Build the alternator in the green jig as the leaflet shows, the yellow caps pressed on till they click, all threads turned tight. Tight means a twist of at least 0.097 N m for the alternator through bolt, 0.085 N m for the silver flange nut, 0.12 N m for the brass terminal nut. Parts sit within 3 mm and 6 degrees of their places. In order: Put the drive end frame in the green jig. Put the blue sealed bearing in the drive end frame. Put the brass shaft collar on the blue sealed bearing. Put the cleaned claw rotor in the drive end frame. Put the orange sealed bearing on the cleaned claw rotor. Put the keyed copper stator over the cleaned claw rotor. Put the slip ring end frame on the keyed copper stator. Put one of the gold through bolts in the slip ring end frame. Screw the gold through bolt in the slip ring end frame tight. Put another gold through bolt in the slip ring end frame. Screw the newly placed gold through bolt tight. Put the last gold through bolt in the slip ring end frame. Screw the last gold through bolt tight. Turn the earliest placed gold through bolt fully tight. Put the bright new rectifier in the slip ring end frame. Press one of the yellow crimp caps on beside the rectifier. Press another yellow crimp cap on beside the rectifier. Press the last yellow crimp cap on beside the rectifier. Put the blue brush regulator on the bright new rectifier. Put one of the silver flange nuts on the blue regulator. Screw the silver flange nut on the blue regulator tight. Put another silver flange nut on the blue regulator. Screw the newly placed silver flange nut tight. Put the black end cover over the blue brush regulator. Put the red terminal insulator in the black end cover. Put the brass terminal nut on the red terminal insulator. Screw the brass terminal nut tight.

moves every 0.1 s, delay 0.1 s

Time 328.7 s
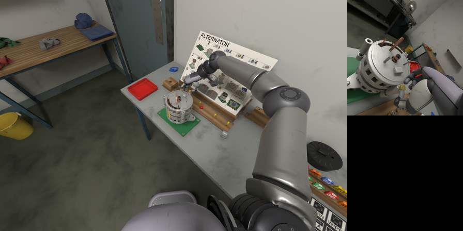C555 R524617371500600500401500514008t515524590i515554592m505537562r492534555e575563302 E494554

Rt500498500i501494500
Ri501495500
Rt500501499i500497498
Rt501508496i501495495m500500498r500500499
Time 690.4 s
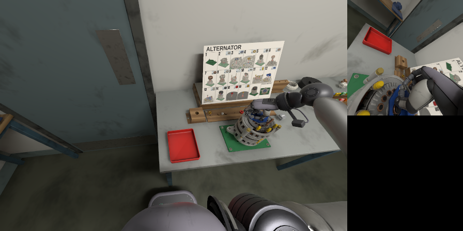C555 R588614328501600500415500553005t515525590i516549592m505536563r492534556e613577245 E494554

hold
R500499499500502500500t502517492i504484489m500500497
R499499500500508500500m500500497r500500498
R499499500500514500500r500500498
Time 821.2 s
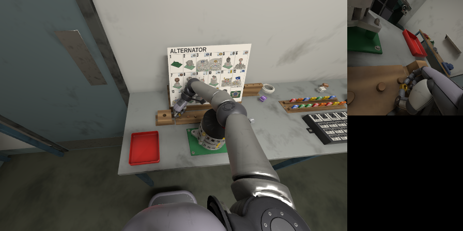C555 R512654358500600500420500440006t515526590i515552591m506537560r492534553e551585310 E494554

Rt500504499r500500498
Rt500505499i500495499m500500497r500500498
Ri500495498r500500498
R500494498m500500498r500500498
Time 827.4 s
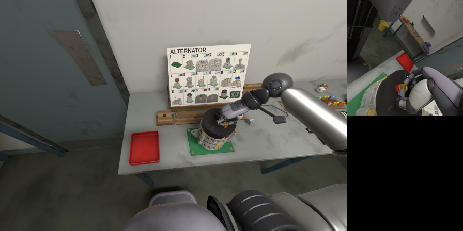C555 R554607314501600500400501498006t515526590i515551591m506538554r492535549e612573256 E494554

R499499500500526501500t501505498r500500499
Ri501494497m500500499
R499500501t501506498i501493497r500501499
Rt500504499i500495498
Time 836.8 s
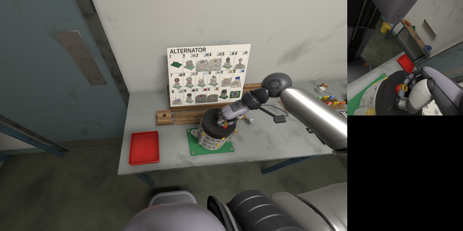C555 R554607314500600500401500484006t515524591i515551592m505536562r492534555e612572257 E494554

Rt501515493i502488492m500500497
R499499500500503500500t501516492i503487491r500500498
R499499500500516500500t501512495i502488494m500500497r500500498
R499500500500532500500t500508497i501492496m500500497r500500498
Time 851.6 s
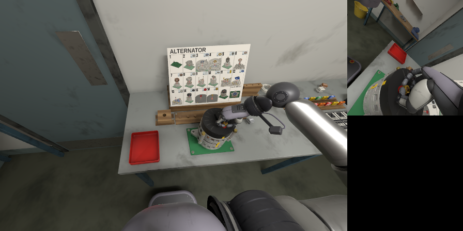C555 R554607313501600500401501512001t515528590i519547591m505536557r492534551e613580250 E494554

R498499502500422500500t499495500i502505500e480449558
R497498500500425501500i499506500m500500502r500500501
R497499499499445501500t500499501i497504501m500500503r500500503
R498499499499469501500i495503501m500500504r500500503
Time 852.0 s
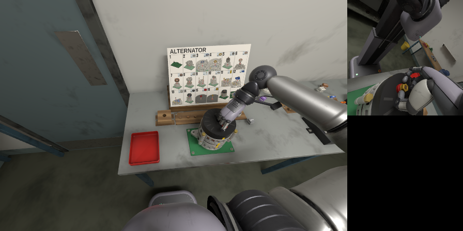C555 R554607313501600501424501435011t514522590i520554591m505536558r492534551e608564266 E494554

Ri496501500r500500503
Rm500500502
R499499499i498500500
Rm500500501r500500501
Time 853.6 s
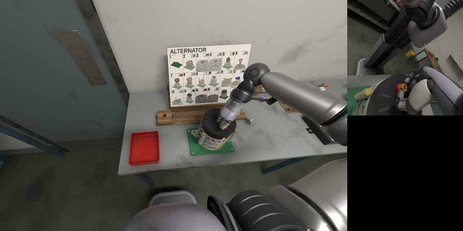C555 R554607313500600500425500433010t515523591i515555592m505536562r492534555e607562268 E494554

R498499499500509500500t500499500i501494500
hold
Rt500504497i501495497r500500499
Rt501512494i502491494m500500498r500500497
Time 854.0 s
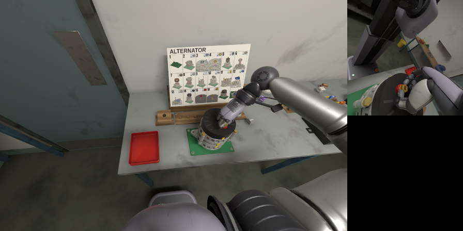C555 R553607313500600500414500449007t515523591i515550593m505536562r492534555e609565265 E494554

Rt502518491i503487491m500500497
R499499500500502500500t501514493i502489492
R499499500500517500500t500509496i501493495m500500497r500500498
R499499500500535500500t500507496i501494496m500500497r500500498
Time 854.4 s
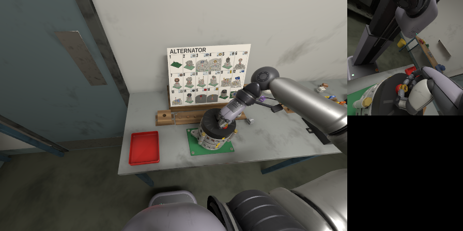C555 R553607313500600500414500450006t515525591i515550592m505536559r492534553e609565264 E494554

R499499500500549500500t500507497r500500498
R499499500500555500500t500506497m500500497r500500498
R499499500500556500500t501507497r500500498
R499499500500550501500t501506497i501494497
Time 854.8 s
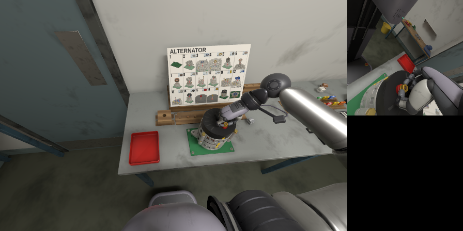C555 R554607314500600500400500492006t514525590i515551592m505536556r492534550e612574255 E494554

R499499500500515501500t500502499i500498499m500500501r500500501
R499499500500475500500t500499500i500501500
R499500500500442499500t500497500i500502500
R499500500500427499500t500496500i500503499
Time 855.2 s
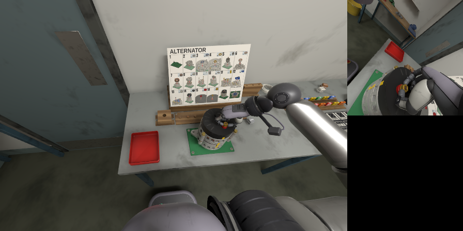C555 R554607314500600500402500520006t514525590i515551592m505536556r492534550e613580250 E494554

R498500500499423500500i500503500
R498499500499426501500t500505500i500495500m500500506r500500505
R497498500499446501500t500505500i500495500
R498499500500469501500
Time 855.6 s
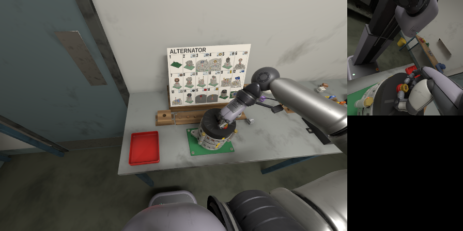C555 R554607313501600500418501442010t514522590i515554592m505536557r492534552e608563266 E494554

Rt500501499i500497498
R499499499t501508496i502492495m500501499r500500498
Rt501513493i503487492m500500497
R498499499500504500500t501515492i503486491
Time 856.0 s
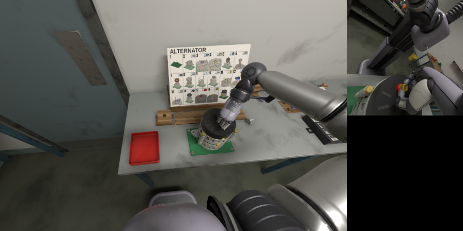C555 R554607313500600500437500422006t514525590i515551592m505536562r492534555e604559272 E494554

R499499499500525500500t501514493i503486492m500500497r500500498
R499499500500548500500t501509496i502490495m500500497r500500498
R499499500500567500500t500507497i501492496r500500498
R499499500500575500500m500500497r500500498
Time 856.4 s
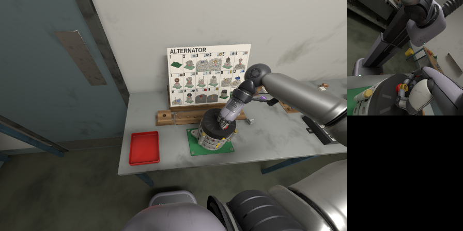C555 R554607313500600500422500437005t515525590i515551592m505536558r492534552e607562267 E494554

R499500500500578501500t501509496i502491495r500500498
R499499500500570501500t501507497i501492496e508552452
R499499500500530501500t501502499i501497499m500500501r500500501
R499499499500483500500t501499500i500501500
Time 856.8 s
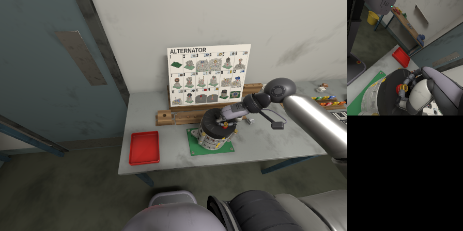C555 R554607314500600500401500515005t514525590i515550591m505536555r492534550e613579251 E494554

R499499499500445499500t501497500i500502500
R499500500500428499500t500496500i500504499
R499499501500423500500i499503500
R498499500499426501500t500505500i500495500m500500506r500500504
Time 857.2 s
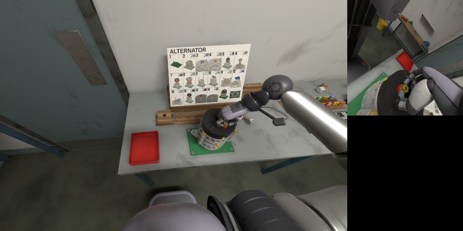C555 R554607313501600500402501481009t514523590i515553592m505536556r492534551e611571257 E494554

R497499500499446501500t500505500i500496500
R497499500499469501500i501495500
Rt500501499i500497499
R499499499t500508496i501492495m500500499r500500498
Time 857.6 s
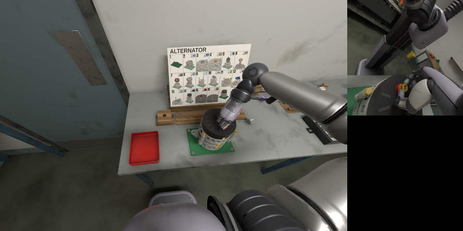C555 R554607313500600499435500424007t515524591i515551592m505536562r492534555e605559271 E494554

Rt501514493i503487492m500500497
R499499499501504500500
R499499500501525500500i503487493m500500497r500500498
R499499500501548499500t501514493i503486492m500500497r500500498
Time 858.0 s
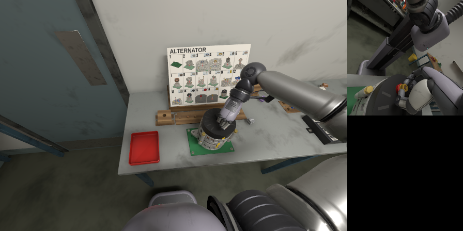C555 R553607313500600500437499423005t515525590i515550591m505536559r492534553e604559271 E494554

R500499500500567500500r500500498
R500499500500575500500t501515492i503485491m500500497r500500498
R500499500500578501500r500500498
R500499500500571501500t502512494i503488493
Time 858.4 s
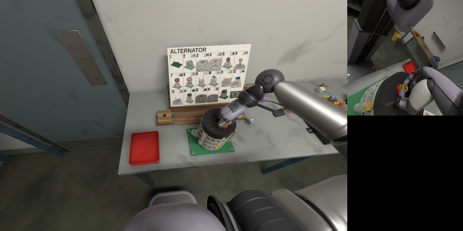C555 R554607313501600500404501473005t514526590i515550592m505536556r492534551e611569259 E494554

R499498500500530501500t501503499i500497499m500500501r500500501
R498498500500483500500t501498501i499502501
R499499501500445500500t501497500i499503500
R499499501500428500500t500496501i499504500
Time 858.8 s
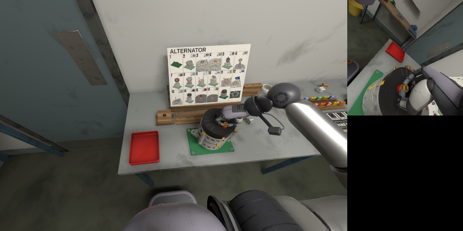C555 R554607314500600500402500519005t514526590i515550592m505536556r492534551e613580250 E494554

R498499501500423500500t500496500e480444555
R498499500500426501500t500505500i500499500m500500506r500500504
R497499499499446501500t501505500i500499500
R498499499499469501500
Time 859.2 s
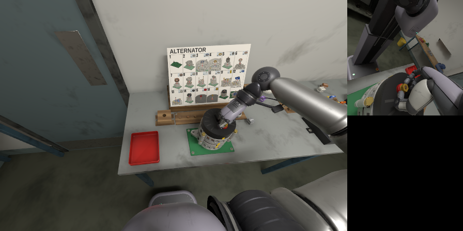C555 R554607313501600500418501442010t514522591i515554592m505536557r492534552e608562266 E494554

R498499499t500501499i500497499
Rt500507496i501491496m500500499r500500499
Rt501513493i503486492m500500497r500500497
R498499499501504500500t502515492i503487492
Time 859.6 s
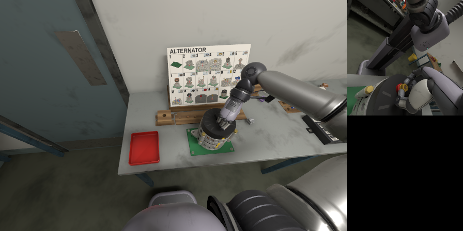C555 R553607313500600500437499422006t515525591i515551591m505536562r492534555e604559272 E494554

R499499500501525499500t502516492i503486492m500500497
R499499500501548499500t501516492m500500497r500500498
R499499500500567500500r500500498
R499500500500575500500m500500497r500500498
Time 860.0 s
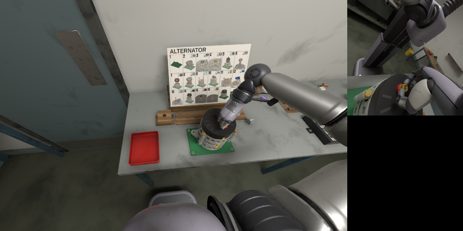C555 R554607313500600500422500437004t516526591i515550591m505536558r492534552e607561267 E494554

R499500500500578501500
R499499500500570501500t501512494i502489494r500500498
R499499500500530501500t501504498i501496498m500500501r500501500
R499500499500483500500t500499500i500501500r500500501
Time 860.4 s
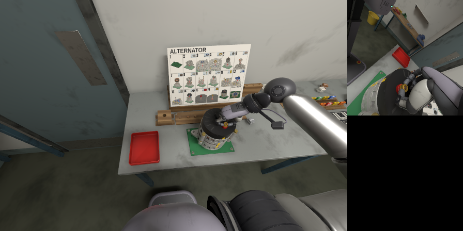C555 R554607314500600500401500515004t514526591i515551591m505536555r492534550e613579251 E494554

R499500499500445499500t501498500i500502500
R498500500500428499500t500496500i499503500
R498499500500423500500i500503500e480444555
R498499500500426501500i500502500
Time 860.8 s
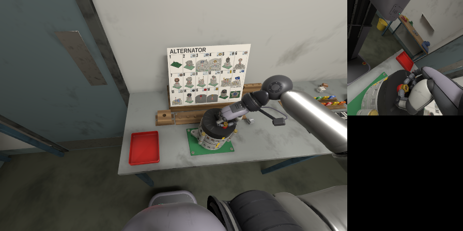C555 R554608313501600500402501481008t515524591i515553592m505536556r492534551e611571257 E494554

R497499500499446501500t499500500i500502500m500500503r500500502
R498499500499469501500t500501500m500500504r500500503
Rm500500505r500500504
hold
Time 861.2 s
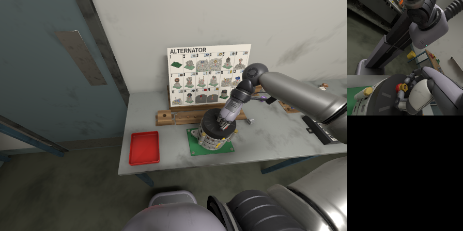C555 R554608313500600500435500424011t514522591i515555592m505536559r492534552e605559271 E494554

hold
hold
R498499500501497500500
R498499499501495500500t500504500i500496500
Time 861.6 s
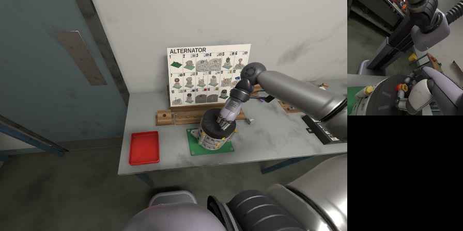C555 R554607313500600500437500422010t514523591i515556592m505536562r492534555e604559272 E494554

R499499499501495500500t500505500i500495500
R499499499t500500499
Rt500499499i501495500
Rt500499499i500499499
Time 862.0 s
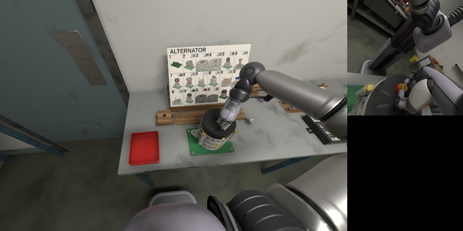C555 R553607313500600500441500419007t514524591i515552592m505536562r492534555e604558272 E494554

Rt501506498i501495497m500500499r500500499
Rt501511496i501493495m500500497r500500497
Rt501508497i501495497
R499499499500503500500t500508497i501494497m500500497
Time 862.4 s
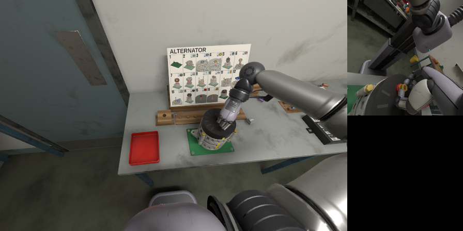C555 R553607313500600500441500419006t515525590i515550591m505536560r492534553e604558272 E494554

R499499499500519500500i501493497m500500497r500500498
R499499500500537500500r500500498
R499500500500552500500m500500497r500500498
R499500500500558500500
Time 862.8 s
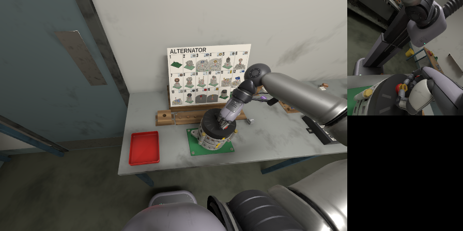C555 R554607313500600500424500435006t514525590i515550591m505536557r492534551e606560269 E494554

R499500500500560501500t502507497m500500497r500500498
R499500500500561501500t502509496i501492496
R499500499500561501500t503510495i502491495m500501498r500501498
R499499499500555501500t502508496i502492496
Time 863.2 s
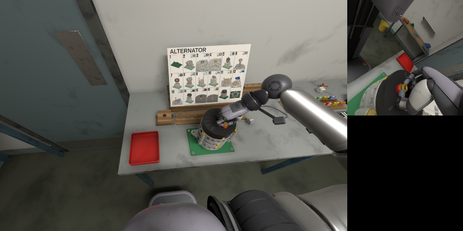C555 R554607314500600501400500496005t514525590i515550591m506536554r492534549e612573256 E494554

R499500499500518500500t501503499i501497499m500500501r500500501
R499500498500476499500t500499500i500501500
R499500498500442499500t500497500i499502500
R499500500500427499500t500496500i499503499
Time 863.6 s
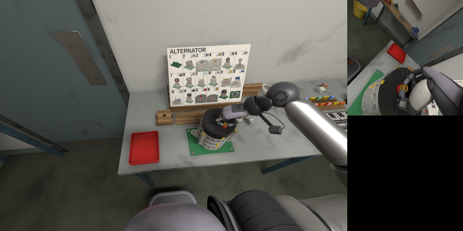C555 R554607314500600501401500511006t514525590i516551591m505537554r492534549e613581250 E494554

R498499501500423500500i499503500
R498498501500426500500t501504500i500496500m500500508r500500506e474450554
R497498500499446501500i500496501
Ri501496500
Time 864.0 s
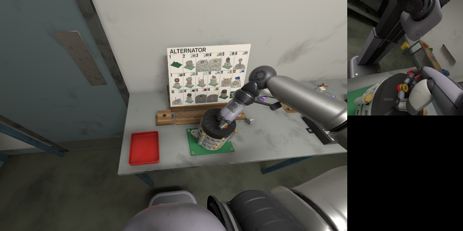C555 R554607313501600501424501435008t514524590i515552591m506536558r492534552e608562266 E494554

Rt500501499i500498499
R499500499500497500500t500507496i501492495m500500499r500500499
Rt501513493i503487492m500500497r500500497
R499499500501504499500
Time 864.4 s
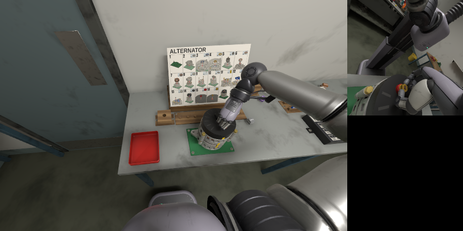C555 R553607313500600500436500423006t515525590i515550591m506536561r492534555e604558271 E494554

R499499500501524500500t501513494m500500497
R499499500501548500500t501514493m500500497r500500498
R499500500500567500500r500500498
R499500500500575501500i503487492m500500497r500500498
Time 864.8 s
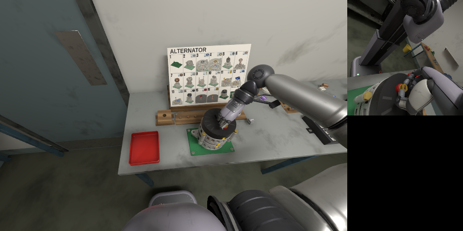C555 R554607313500600501417501445005t514525590i515550591m506536558r492534552e607561267 E494554

R499500499500577501500t502514493i503486492r500500498
R499500499500570502500t501511495i502489494
R499500499500530501500t501504498i501496498m500500501r500500501
R499500499500484501500t500499500i500501500
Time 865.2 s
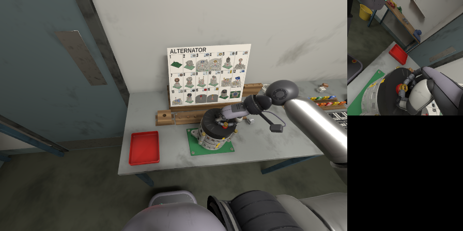C555 R554607314500600501403500522005t513525590i515550591m506536555r492534550e613580251 E494554

R499500499500445499500t501497500i500502500
R499499500500428499500t500496500i499503500
R498499500500423499500i500503500e479438556
R498499500499426500500t501504500i501496500m500500506r500500504
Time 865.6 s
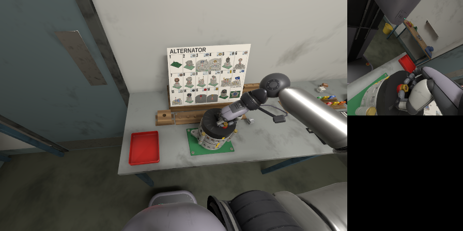C555 R554607313501600501404501471010t514522590i515553591m506536557r492534551e611571257 E494554

R497499500499446501500
R498499500499469501500i500495500
Rt500501499i500498499
Rt500507496i501493495m500500498r500500499
